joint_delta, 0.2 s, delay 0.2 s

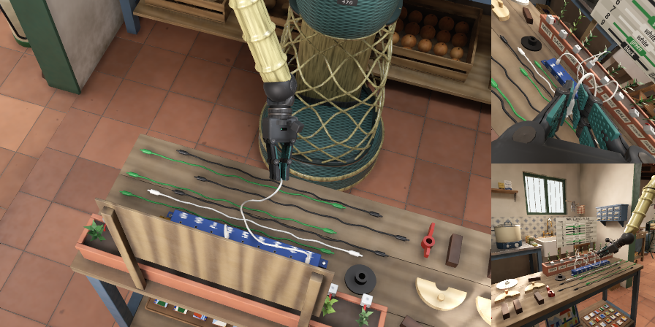R joints 136 14 19 125 14 41 128, 772 -115 979, 80 14 -58, 35 -89 27, 11. Torso joints 643. Base. Camera 1556 -59 2308, -51 -10 -85, -18 98 0

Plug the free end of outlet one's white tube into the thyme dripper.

R421420597463564719584489 B500500500
